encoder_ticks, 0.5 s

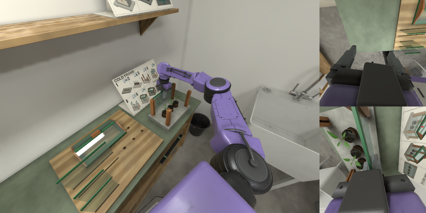R joints 96 52 74 58 -51 -98 -67, 606 -452 142, 0 0 -100, 98 22 0, 8. L joints 170 79 37 103 -12 -148 82, 401 440 380, 0 0 -100, 0 -100 0, 94. Torso joints 828. Base. Head -37 46. Camera 115 -49 685, 56 -42 -72, -60 -80 0
3135,2635,2886,2713,1470,933,1288,8,3977,2946,2475,3225,1915,363,2981,94,828,0,0,2048,1628,2570

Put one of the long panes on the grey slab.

3122,2633,2880,2712,1461,957,1277,0,3976,2947,2474,3225,1915,363,2981,94,828,0,0,2048,1629,2570
